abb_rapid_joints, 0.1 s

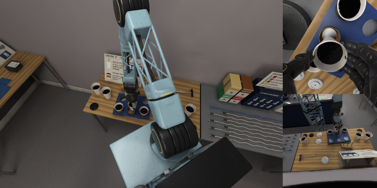R joints 9 55 5 130 31 -9 -26, 501 -28 191, 3 0 -100, 98 -17 3, 69, tips 0 -46 176, 30 40 178, 0 45 178, -30 40 178. Torso joints 839. Base. Camera 1 169 1176, 47 -26 -84, -49 -87 0
MoveAbsJ [8.8,55.1,5.4,130.5,30.9,-8.6,-26.5], vmax, fine, tool0;
g_MoveTo 68.6;
Set_thumb [0.0,-46.4,175.7];
Set_index [30.3,40.0,177.6];
Set_middle [0.0,45.5,178.4];
Set_ring [-30.3,40.1,177.6];
Set_torso [839.0];
Set_base [0.0,0.0,0.0];

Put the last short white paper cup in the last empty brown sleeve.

MoveAbsJ [7.6,56.5,5.7,129.6,31.6,-9.1,-25.8], vmax, fine, tool0;
g_MoveTo 53.9;
Set_thumb [0.0,-43.0,175.3];
Set_index [30.3,39.7,177.6];
Set_middle [0.0,41.7,177.7];
Set_ring [-30.3,40.5,177.3];
Set_base [0.3,0.0,0.0];
